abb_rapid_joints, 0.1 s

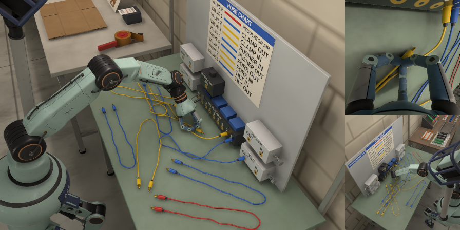R joints -33 48 70 128 -56 -14, 605 242 9, 43 -40 -81, -28 -91 30, 2, tips 0 -10 132, 5 3 129, -8 6 132. Torso joints 220. Base. Camera 485 -798 1105, 1 72 -70, 100 -2 0
MoveAbsJ [-33.2,48.2,70.2,128.4,-55.6,-14.1], vmax, fine, tool0;
g_MoveTo 1.7;
Set_thumb [0.0,-10.0,132.1];
Set_index [5.3,3.1,128.6];
Set_middle [-8.5,6.1,132.3];
Set_torso [220.1];
Set_base [0.0,0.0,0.0];

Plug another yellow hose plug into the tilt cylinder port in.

MoveAbsJ [-34.3,48.2,71.2,123.5,-56.9,-9.8], vmax, fine, tool0;
g_MoveTo 0.0;
Set_thumb [0.0,-5.0,129.1];
Set_index [2.3,1.1,127.6];
Set_middle [-2.5,1.1,127.3];
Set_base [0.1,0.0,0.0];
